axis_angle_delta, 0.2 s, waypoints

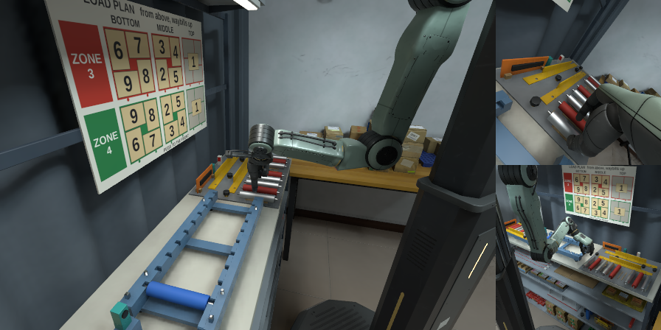R 367 316 948, 6 -4 -100, 88 -48 7, 20, tips 20 29 149, 20 83 150, 8 52 90, -13 49 79. Base. Camera -343 676 1385, 83 -38 -41, -41 -91 2

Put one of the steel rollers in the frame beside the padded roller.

position: 0.8 -1.3 -2.1; rotation: -0.02 -0.09 -1.00 8.7; thumb: 0.0 0.0 0.0; index: 0.0 0.0 0.0; middle: 0.0 0.0 0.0; ring: 0.0 0.0 -0.1
base: 0.0 0.0 0.0
